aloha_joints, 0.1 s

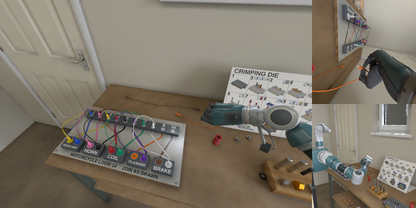R joints 45 59 -44 111 106 -48 -106, 541 -98 1022, 73 38 -57, -46 89 1, 0, tips 19 35 106, 19 55 108, 6 45 62, -10 43 56, -22 42 51. Torso joints 705. Base. Camera 133 15 1430, 70 18 -69, 24 -97 0
[0.783, 1.024, -0.760, 1.937, 1.858, -0.846, -1.853, 0.00, 0.019, 0.035, 0.106, 0.019, 0.055, 0.108, 0.006, 0.045, 0.062, -0.010, 0.043, 0.056, -0.022, 0.042, 0.051, 0.705, 0.000, 0.000, 0.000]

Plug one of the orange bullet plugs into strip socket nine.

[0.793, 0.901, -0.813, 1.947, 1.757, -0.814, -1.836, 0.00, 0.019, 0.040, 0.104, 0.019, 0.051, 0.106, 0.006, 0.045, 0.063, -0.010, 0.044, 0.055, -0.021, 0.042, 0.051, 0.705, 0.000, 0.000, 0.000]
